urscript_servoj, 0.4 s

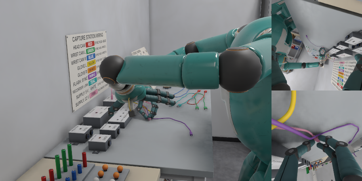R joints 71 53 -75 73 -58 66 26, 484 -151 821, -21 56 -80, -96 1 26, 6, tips 0 -14 146, 12 12 146, -12 6 147. L joints 50 84 -40 91 -43 82 24, 410 301 1000, -13 -73 -67, 97 6 -26, 126, tips 0 101 126, 12 -102 129, -12 -102 128. Torso joints 478. Base. Camera 211 1154 1275, 24 -94 -24, -97 -24 -3
servoj([1.2380, 0.9188, -1.3126, 1.2711, -1.0128, 1.1573, 0.4561]) # right
rq_move(243) # right
set_thumb([0.000, -0.014, 0.146]) # right
set_index([0.012, 0.012, 0.146]) # right
set_middle([-0.012, 0.006, 0.147]) # right
servoj([0.8667, 1.4676, -0.7046, 1.5910, -0.7518, 1.4334, 0.4146]) # left
rq_move(0) # left
set_thumb([0.000, 0.101, 0.126]) # left
set_index([0.012, -0.102, 0.129]) # left
set_middle([-0.012, -0.102, 0.128]) # left
set_torso([0.478])
set_base([0.000, 0.000, 0.0000])

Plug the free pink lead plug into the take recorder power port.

servoj([1.2361, 0.9174, -1.3162, 1.2712, -1.0187, 1.1532, 0.4572]) # right
rq_move(255) # right
set_thumb([0.000, 0.014, 0.130]) # right
set_index([0.012, -0.009, 0.136]) # right
set_middle([-0.012, -0.016, 0.135]) # right
servoj([0.8680, 1.4688, -0.7033, 1.5924, -0.7513, 1.4332, 0.4158]) # left
set_thumb([0.000, 0.103, 0.125]) # left
